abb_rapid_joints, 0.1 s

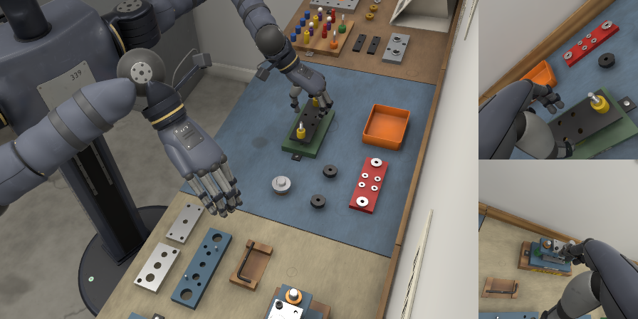R joints 103 10 -75 85 -115 97 -110, 573 37 312, 0 0 -100, 100 0 0, 96, tips 15 -12 123, 21 106 124, 4 106 125, -13 107 122, -28 104 102. L joints 93 102 -104 125 51 -57 58, 417 474 81, 2 1 -100, -92 -38 -2, 49, tips 15 -14 124, 24 -78 125, 6 -78 125, -10 -40 66, -21 -39 59. Torso joints 712. Camera 1002 -218 915, -54 40 -74, 68 73 -10
T_ROB_R: MoveAbsJ [102.7,9.9,-75.3,84.7,-114.9,97.1,-109.9], vmax, fine, tool0;
T_ROB_R: g_MoveTo 96.0;
T_ROB_R: Set_thumb [14.9,-12.0,123.1];
T_ROB_R: Set_index [21.1,105.6,124.2];
T_ROB_R: Set_middle [3.9,106.3,125.3];
T_ROB_R: Set_ring [-12.6,106.7,121.6];
T_ROB_R: Set_little [-28.2,104.3,102.2];
T_ROB_L: MoveAbsJ [92.6,101.5,-104.0,124.8,50.9,-57.1,58.3], vmax, fine, tool0;
T_ROB_L: g_MoveTo 48.6;
T_ROB_L: Set_thumb [15.1,-14.2,124.4];
T_ROB_L: Set_index [23.9,-78.0,125.4];
T_ROB_L: Set_middle [6.4,-77.6,125.2];
T_ROB_L: Set_ring [-9.8,-40.1,66.0];
T_ROB_L: Set_little [-21.1,-38.9,59.3];
Set_torso [712.4];

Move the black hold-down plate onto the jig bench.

T_ROB_L: g_MoveTo 40.6;
T_ROB_L: Set_thumb [15.1,-18.2,124.4];
T_ROB_L: Set_index [23.9,-73.0,125.4];
T_ROB_L: Set_middle [6.5,-72.6,125.2];
T_ROB_L: Set_ring [-9.8,-40.1,65.6];
T_ROB_L: Set_little [-20.8,-38.9,59.4];
